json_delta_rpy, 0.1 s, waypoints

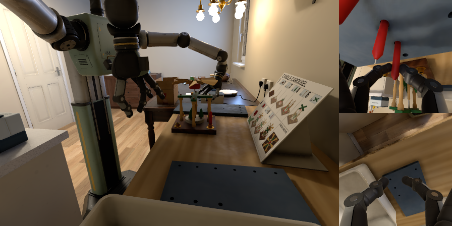R 522 -383 241, 0 1 -100, 10 99 1, 23, tips 0 -21 145, 23 102 129, 0 19 147, -23 102 129. L 555 357 88, -23 -52 -82, 93 -37 -3, 9, tips 0 15 145, 23 -96 135, 0 -12 147, -23 -97 134. Base. Camera 802 -737 371, -42 85 -32, 90 43 -5

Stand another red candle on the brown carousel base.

{"right": {"position": {"x": -0.2, "y": -0.3, "z": 0.0}, "rotation": {"roll": 0.0, "pitch": -0.2, "yaw": 0.0}, "thumb": {"thumb_x": 0.0, "thumb_y": 0.2, "thumb_z": 0.5}, "index": {"index_x": 0.0, "index_y": 0.7, "index_z": 0.1}, "middle": {"middle_x": 0.0, "middle_y": -0.5, "middle_z": 0.3}, "ring": {"ring_x": 0.0, "ring_y": 0.7, "ring_z": 0.2}}, "left": {"position": {"x": -0.3, "y": -0.3, "z": 11.4}, "grip": 0.00, "thumb": {"thumb_x": 0.0, "thumb_y": -5.4, "thumb_z": -1.9}, "index": {"index_x": 0.0, "index_y": 4.9, "index_z": 4.1}, "middle": {"middle_x": 0.0, "middle_y": 8.5, "middle_z": -3.6}, "ring": {"ring_x": 0.0, "ring_y": 4.9, "ring_z": 4.0}}, "base": {"forward": 0.4, "left": -0.4, "turn_left": 0.0}}
